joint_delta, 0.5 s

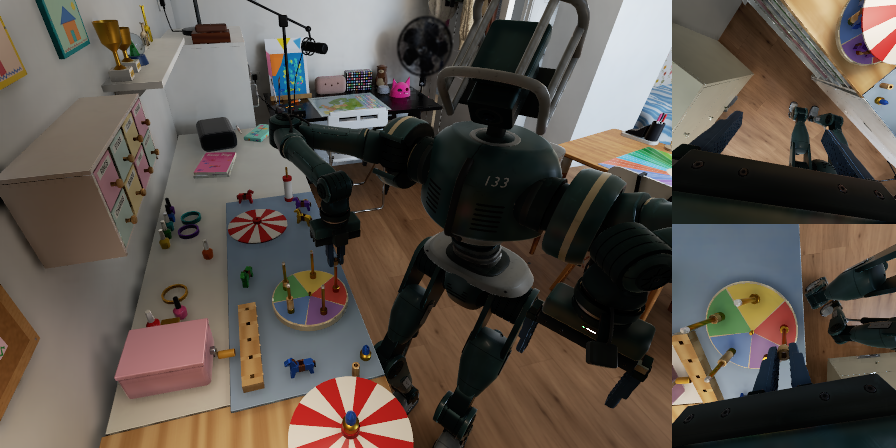R joints 100 61 -100 138 -87 86 10, 306 -205 139, 0 0 -100, -92 40 0, 15. L joints -16 120 31 122 -60 85 -138, 344 303 268, 0 0 -100, 0 -100 0, 110. Torso joints 417. Base. Camera 795 296 744, -57 -58 -58, -71 70 -1

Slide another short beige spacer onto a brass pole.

R427493457492397452509485 B500500500
